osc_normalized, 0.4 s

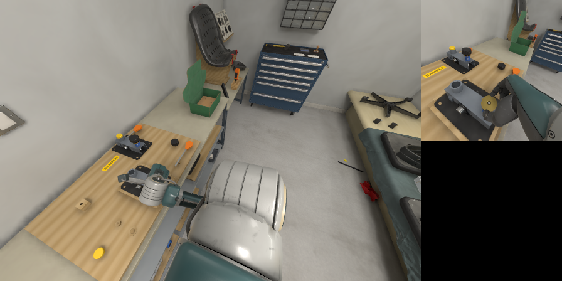R 440 -251 151, 47 9 -88, 24 -97 3, 20, tips 15 22 124, 15 69 125, 7 45 62, -10 43 56, -22 42 51. Base. Head -68 49. Camera 80 -76 751, 24 -61 -75, -93 -37 0

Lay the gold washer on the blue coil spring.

[0.002, -0.001, -0.090, 0.000, 0.000, 0.000, 0.89, 0.000, 0.000, 0.000, 0.000, 0.000, 0.000, 0.000, 0.000, 0.000, 0.000, 0.000, 0.000, 0.000, 0.000, 0.000, 0.000, 0.000, 0.000, 0.000, 0.000]
